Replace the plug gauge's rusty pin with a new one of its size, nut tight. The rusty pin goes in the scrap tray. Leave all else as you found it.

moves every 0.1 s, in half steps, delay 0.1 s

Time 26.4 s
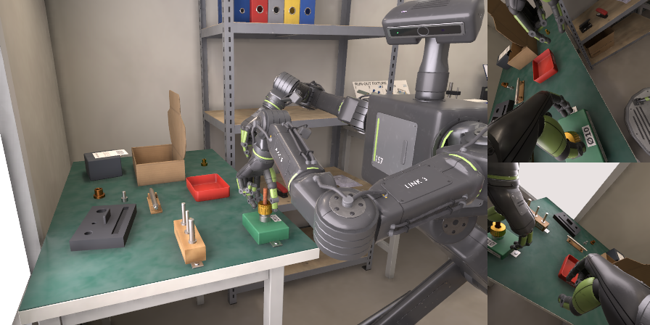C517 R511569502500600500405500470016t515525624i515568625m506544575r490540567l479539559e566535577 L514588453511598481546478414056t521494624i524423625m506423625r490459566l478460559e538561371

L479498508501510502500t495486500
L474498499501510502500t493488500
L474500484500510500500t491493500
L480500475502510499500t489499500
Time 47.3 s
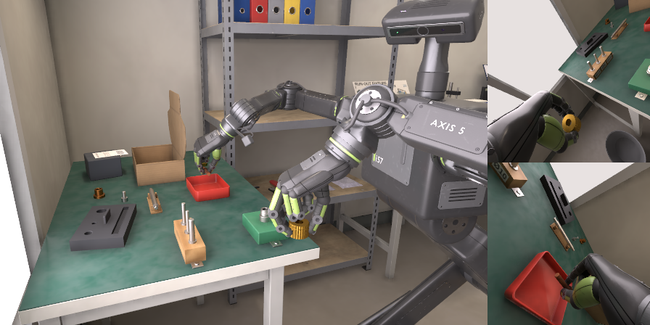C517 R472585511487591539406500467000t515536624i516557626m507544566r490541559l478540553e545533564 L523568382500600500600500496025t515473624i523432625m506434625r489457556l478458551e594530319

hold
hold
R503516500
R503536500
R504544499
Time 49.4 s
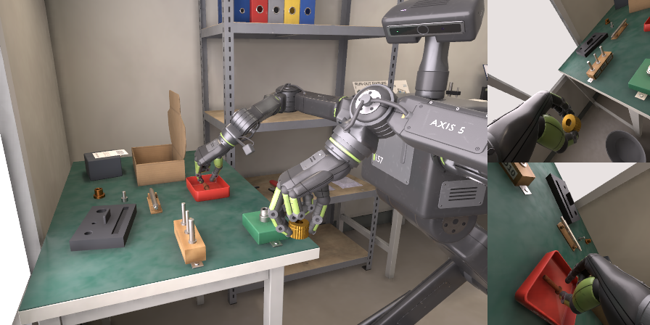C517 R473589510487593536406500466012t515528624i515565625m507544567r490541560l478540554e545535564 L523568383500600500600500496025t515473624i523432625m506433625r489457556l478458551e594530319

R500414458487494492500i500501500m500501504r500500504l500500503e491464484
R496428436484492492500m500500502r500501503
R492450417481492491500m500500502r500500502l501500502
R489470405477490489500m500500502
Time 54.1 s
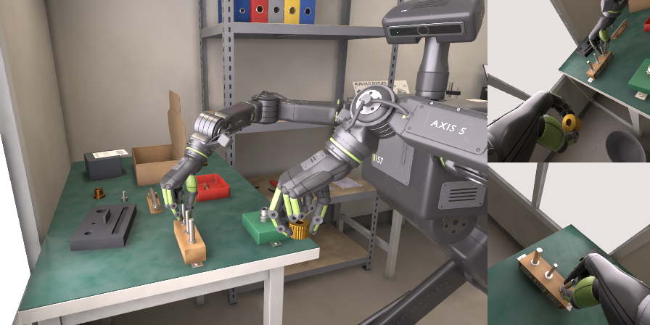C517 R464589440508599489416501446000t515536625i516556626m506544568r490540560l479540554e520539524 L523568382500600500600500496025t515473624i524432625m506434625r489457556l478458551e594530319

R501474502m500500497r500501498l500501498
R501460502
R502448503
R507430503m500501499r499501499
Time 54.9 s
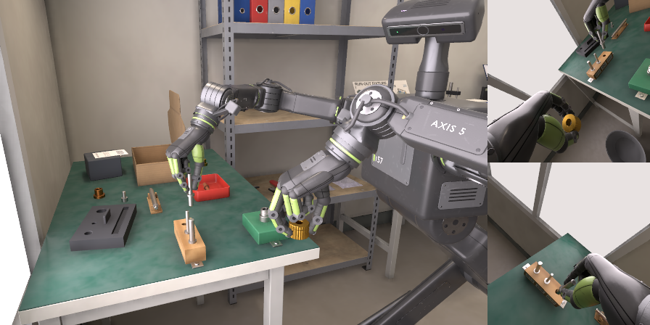C517 R471570440508599488416500446000t515536625i516556626m506545565r490542557l478541552e522530526 L523568382500600501600500496025t515473624i524432625m506434625r489457556l478458551e594530319

R600496512
R601500514e517484534
R600500512e516482530
R597504512
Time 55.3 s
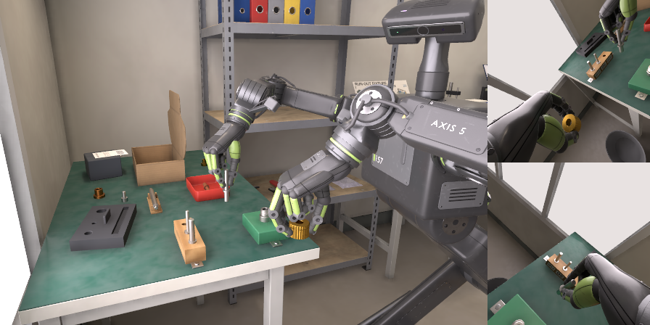C517 R492569442507599488416500446000t515536625i516556626m506545565r490542557l478541552e526526535 L523568382500600500600500496025t515473624i524432625m506434625r489457556l478458551e594530319

R590508509 Lt503472490m500512496
R575512508
R556514507
R532510504
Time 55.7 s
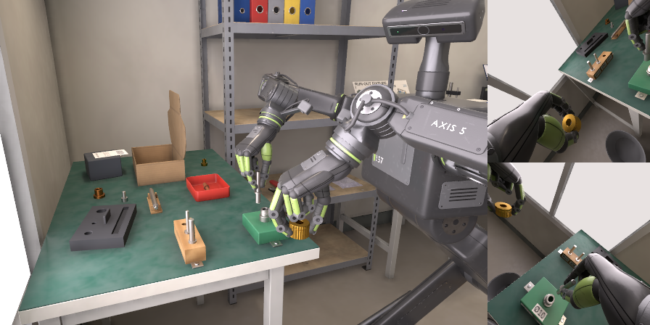C517 R510571443507599488416500446000t515536625i516556626m506545565r490542557l478541552e528525540 L523568382500600500600500496025t515473624i524432625m507433625r489457556l478458551e594530319

R512506504
hold
Lt503473490i498516495m499512495
hold
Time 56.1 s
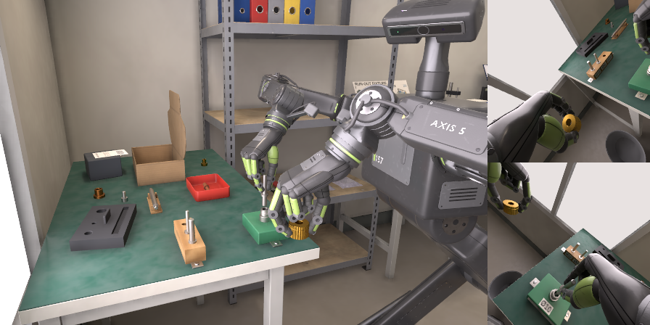C517 R512573444508599488416500446000t515536625i516556626m506545565r490542557l478541552e528525540 L523568382500600500600500496025t515473624i524432625m507433625r489457556l478458551e594530319

Lt503474491
Lt503473491
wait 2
R504500502
R504504502
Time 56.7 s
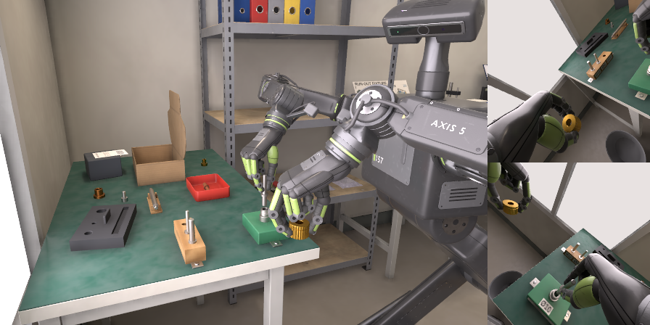C517 R512573444508599488416500446000t515536625i516556626m506545565r490542557l478541552e528525540 L523568382500600500600500496025t515473624i524432625m506434625r489457556l478458551e594530319

R504506502
R504506502
R502506503
R501508502
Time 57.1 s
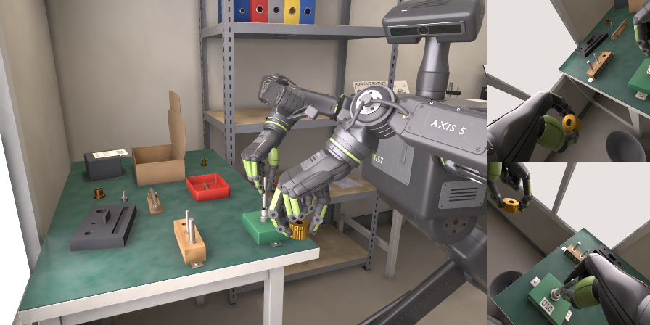C517 R513574444508599488416500446000t515536625i516556626m506545565r490542557l478541552e528526540 L523568382500600500600500496025t515473624i524432625m506434625r489457556l478458551e594530319

R501508502
R501508502
R502508503
R502508503
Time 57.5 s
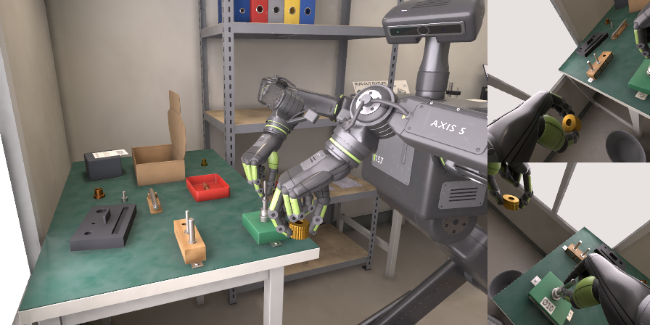C517 R512577444508599488416500446000t515536625i516556626m506545565r490542557l478541552e528527540 L523568382500600500600500496025t515473624i524432625m506434625r489457556l478458551e594530319

R503508500
R503508500t502509498i501492498r500501500
R501510502
R502510503
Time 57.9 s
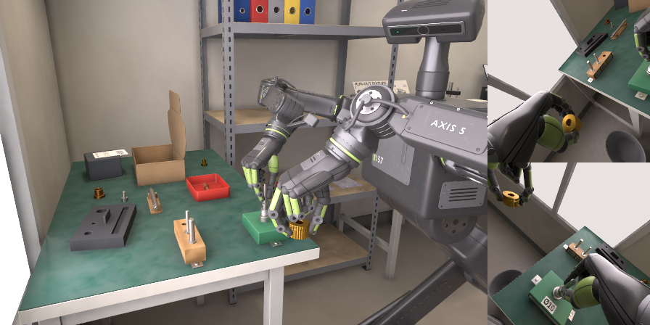C517 R513579444508599488416500446000t515536625i516557626m506545565r490542557l478541552e527529540 L523568382500600500600500496025t515473624i524432625m506434625r489457556l478458551e594530319

R502508503
R501508502
hold
hold
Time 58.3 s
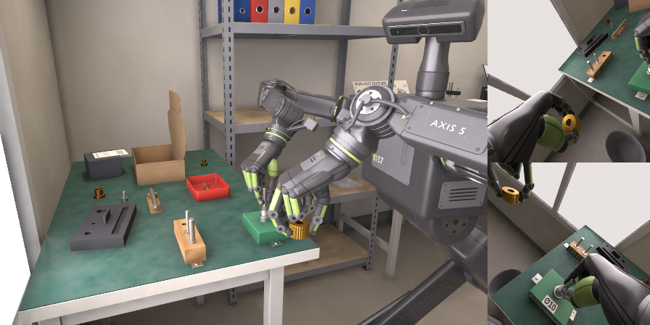C517 R512581444508599488416500446000t515537625i516557626m506545565r490542557l478541552e527530540 L523568382500600500600500496025t515473624i524432625m506434625r489457556l478458551e594530319

hold
Rt501504499i501496499
R503496500t500501500i500499500
Rt500498500i500502500
R501490502t500496500i499504500
R502466503t500490499i499510499m500500502r500500502l500500502
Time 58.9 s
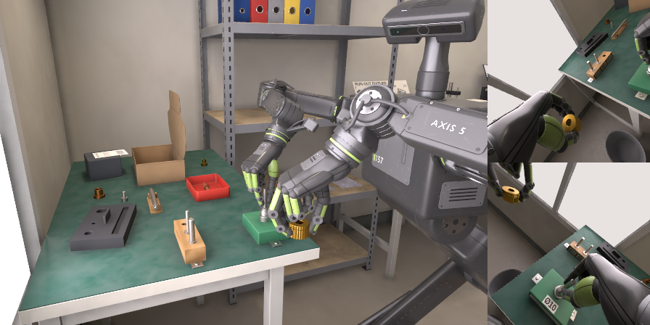C517 R513581444508599488416500446001t515535625i516558627m506545565r490542557l478541552e527530540 L523568382500600500600500496025t515473624i524432625m506434625r489457556l478458551e594530319

R502438506t500489499i499511499m500499505r500500503l500500503 L502496506500498500500
R501424522500502500500t500493499i499508499m500500504r500498506l500499503e520458518 L498494528500490500500
R497428541503504500500i500503500m500499506l500500503e528462532 L494492553500480500500
R495456572504510502500m500500505r500500502l500500502e538480554 L490488576497472500500
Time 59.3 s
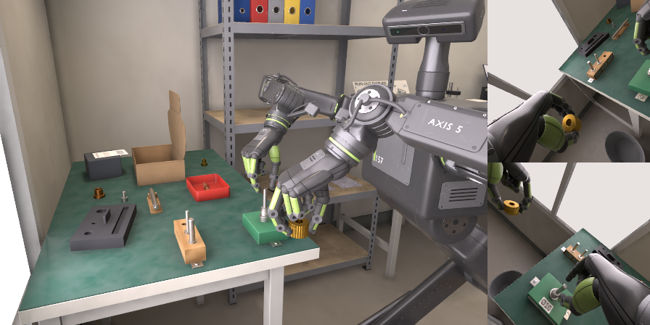C517 R513571445508599488415500447016t515525624i515568625m506544569r490542561l478541555e529524542 L523568384500600501600500500025t515473624i524432625m506434625r489457556l478458551e591529320

R495486600507512503500t500501500i500499500m500499504r500500502l500500502 L488486590497468500500
R496502611507514503500m500500502r500500502 L487488595500464500500
R496506611508514504500 L488488597500462500500
R497504606508514504500l501500501 L488486597500462500500e402446611
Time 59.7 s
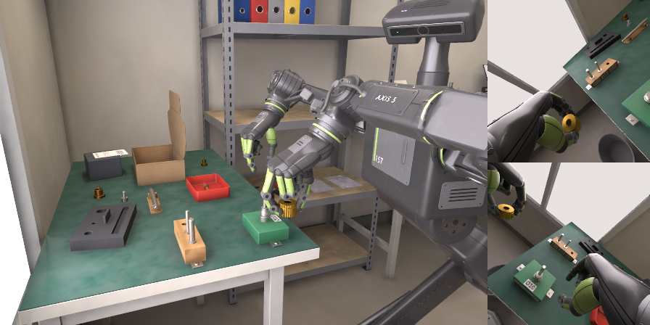C517 R511566464505600492411501454016t515525624i515569625m506543574r490541565l478540558e540524556 L521566402500600500598500522025t515473624i524432625m506434625r489457556l478458551e569518334

R497504606508514504500r500499501 L488488597500462500500e415450619
R495502604507512503500 L488492597500464500500t503472490m500511496e435448625
R495502597507512503500l500499501 L487494595500464500500e452446630
R496502581507512503500 L488500590501468502500e471450624
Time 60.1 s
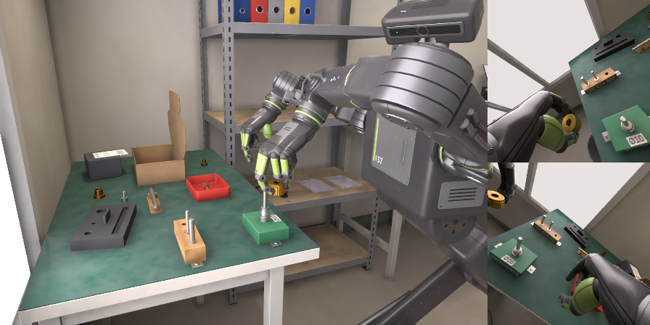C517 R511567487502600496407500463015t515526624i515569625m506543574r490540566l479540559e555530571 L518564423501600500588500548025t515473624i524432625m506434625r489457556l478458551e551507359

R497502561507508503500 L489508581501474502500e478468611
R499500533504504502500 L492512567501480502500e482490592
L494510551501486502500
L497506527500492500500
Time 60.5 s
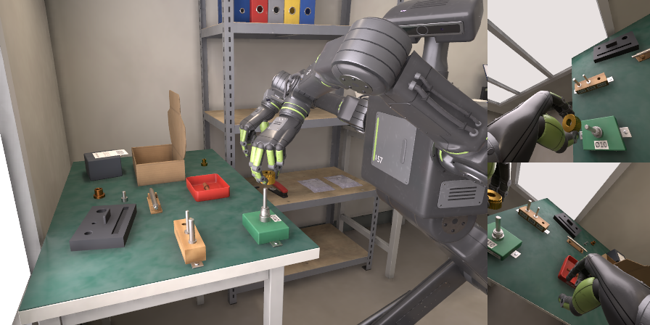C517 R510568502500600500405500469015t515526624i515569625m506543574r490540566l478539559e566534577 L516566441500600500576500565025t515473624i524432625m507433625r489457556l478458551e546500383

L500502507
hold
L502500496
hold
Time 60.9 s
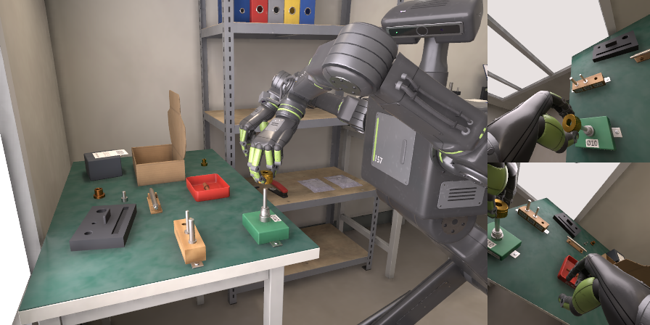C517 R510568502500600500405500469015t515526624i515569625m506543574r490540566l478539559e566534577 L515567445500600499573500568025t515473624i524432625m507433625r489457556l478458551e544501388

hold
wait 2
L503496498
R504498495 L504496495
hold
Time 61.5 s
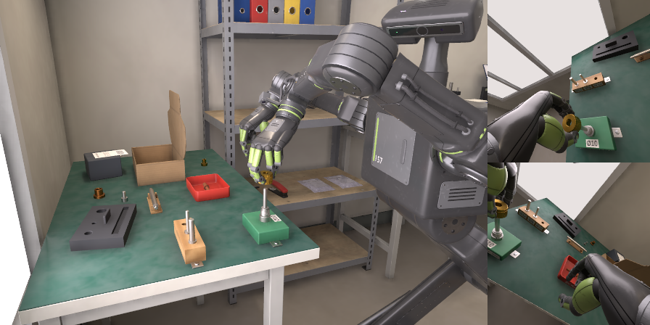C517 R510568502500600500405500469015t515526624i515569625m506543574r490540566l478539559e566534577 L515568444500600500574500568025t515473624i524432625m507433625r489457556l478458551e544501388

L502498496
hold
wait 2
L503504498
L503510498501500502500t504472490
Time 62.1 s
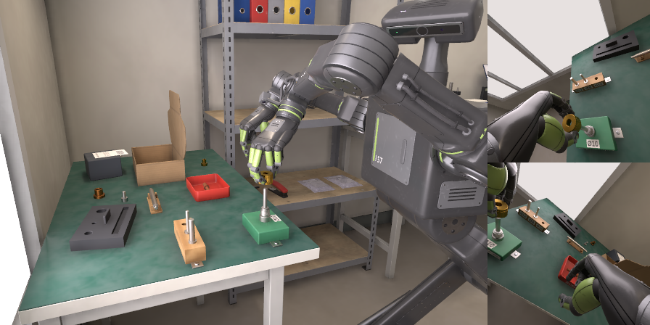C517 R510568501500600500405500469015t515526624i515569625m506543574r490540566l478539559e565534577 L515568444500600500574500568025t515473624i524432625m507433625r489457556l478458551e544501387

L503514498
L502514499
L502514499
L502514499
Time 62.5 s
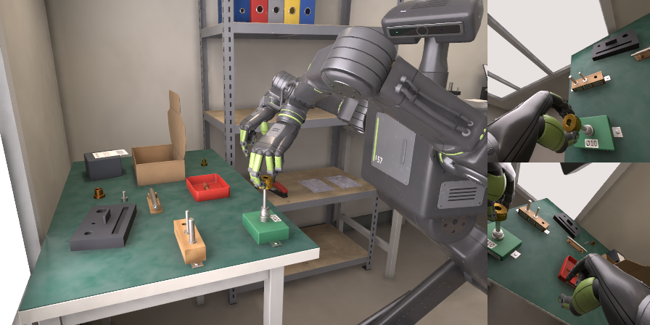C517 R510568501500600500405500469015t515526624i515569625m506543574r490540566l478539559e565534577 L515571444500600500573500568025t515473624i524432625m507433625r489457556l478458551e544502387

L502514499
L502514499
L503514498
L503514498
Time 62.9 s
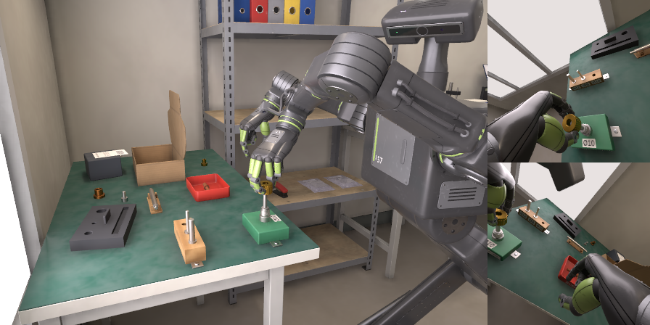C517 R510568501500600500405500469015t515526624i515569625m506543574r490540566l478539559e565534577 L515575444500600500574500568025t515473624i524432625m507433625r489457556l478458551e542505388

L502514499
L502512499
L502508499
L502508499
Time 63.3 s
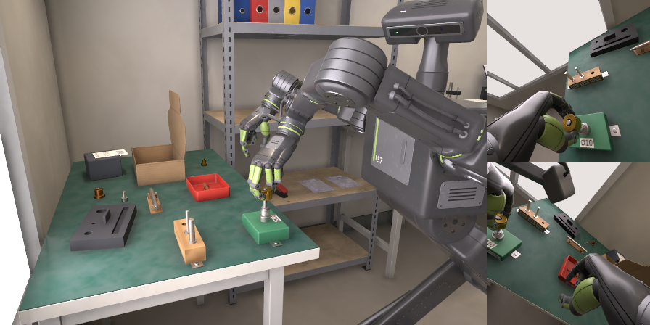C517 R510568501500600500405500469015t515526624i515569625m506543574r490540566l478539559e565534577 L515578444500600500574500568025t515473624i524432625m507433625r489457556l478458551e541506388

L502512499
L503514498
L503514498
L502512499
